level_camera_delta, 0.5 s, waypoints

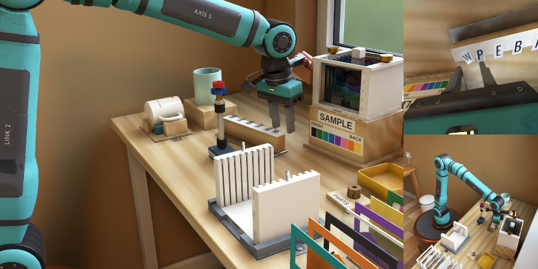R 179 394 1035, 11 99 8, -59 0 80, 40. Base. Camera 1214, -3 36 93, 100 7 0

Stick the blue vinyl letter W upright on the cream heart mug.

R495500497 B500500500
